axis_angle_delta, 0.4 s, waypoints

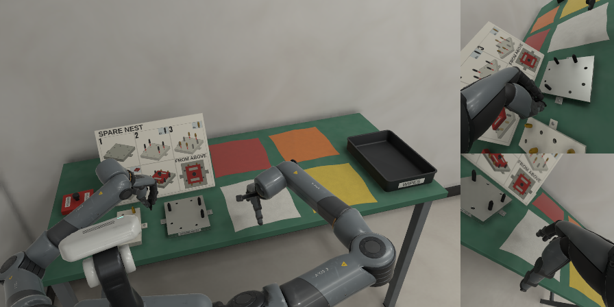R 571 -266 921, 0 0 -100, 99 17 0, 96, tips 17 -13 122, 29 106 123, 6 107 125, -18 107 121. L 627 100 930, 0 1 -100, -84 54 1, 2, tips 16 -35 123, 24 -55 125, 6 -53 124, -13 -42 57. Base. Camera -315 -205 1778, 82 1 -58, -3 -100 -6

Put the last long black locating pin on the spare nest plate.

right position: 0.0 0.0 0.0
left position: -1.6 -5.1 -0.1; rotation: -0.65 0.22 -0.72 0.1; gripper: 0.0; thumb: 0.2 -1.2 -0.4; index: -0.1 1.0 -0.4; middle: 0.0 0.3 -0.1; ring: 0.0 -0.1 -0.1
